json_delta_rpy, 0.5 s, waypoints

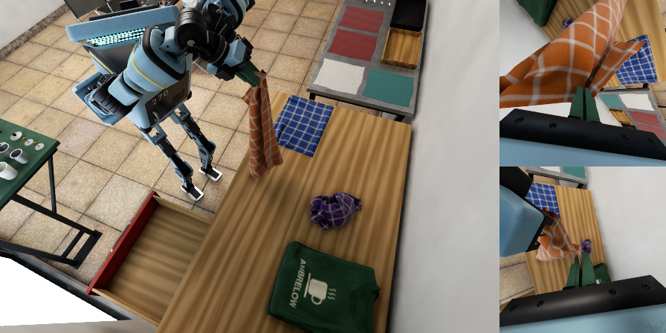R 623 -5 1373, 46 45 -76, 78 19 59, 2. L 570 84 1305, 61 26 -75, -71 60 -37, 2. Base. Camera 978 -432 1852, -35 37 -86, 78 62 -5

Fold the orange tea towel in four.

{"right": {"position": {"x": -5.3, "y": -8.9, "z": 19.2}, "rotation": {"roll": -3.6, "pitch": -2.8, "yaw": -0.1}, "grip": 0.00}, "left": {"position": {"x": 3.9, "y": -8.0, "z": -8.2}, "rotation": {"roll": -4.7, "pitch": -1.6, "yaw": 6.8}, "grip": 0.16}, "base": {"forward": 0.2, "left": 0.0, "turn_left": 0.0}}
